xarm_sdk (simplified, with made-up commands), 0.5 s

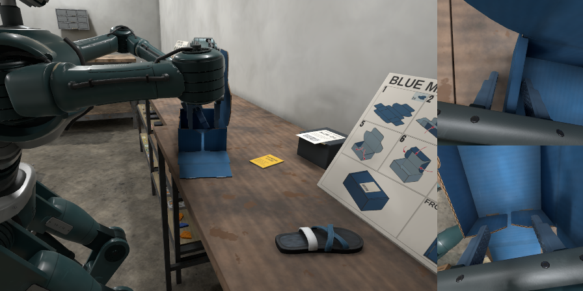R 455 -39 88, 0 0 -100, 98 -20 0, 65. L 535 158 24, 44 -8 -90, -31 -95 -6, 38. Base. Camera 181 -793 339, 37 85 -37, 92 -39 2
right.set_servo_cartesian([455.3, -39.0, 87.7, 179.9, 0.2, 78.3])
right.set_gripper_position(503)
left.set_servo_cartesian([534.8, 157.8, 24.3, -175.9, -26.0, -19.9])
left.set_gripper_position(292)
base.move(0.0, 0.0, 0.0)

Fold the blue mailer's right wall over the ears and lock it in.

right.set_servo_cartesian([437.9, -81.7, 101.6, 179.6, 0.2, 56.5])
right.set_gripper_position(22)
left.set_servo_cartesian([534.4, 159.0, 13.6, -176.0, -26.3, -19.7])
